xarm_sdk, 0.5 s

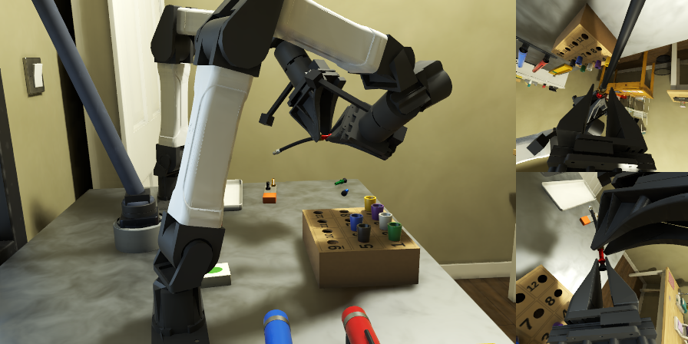R 368 -38 193, -5 87 -50, 51 45 73, 13. L 355 -6 188, 30 -64 -70, 87 48 -7, 27. Camera 65 -876 340, 18 95 -24, 98 -19 -3
right.set_servo_cartesian([368.1, -37.8, 192.7, 124.1, -27.5, 166.2])
right.set_gripper_position(142)
left.set_servo_cartesian([354.6, -6.2, 187.7, -174.1, 44.9, 123.0])
left.set_gripper_position(305)

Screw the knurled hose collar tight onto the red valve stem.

right.set_servo_cartesian([368.2, -37.9, 192.5, 124.1, -27.5, 166.1])
right.set_gripper_position(27)
left.set_servo_cartesian([355.8, -5.0, 186.5, -118.4, 31.7, 151.7])
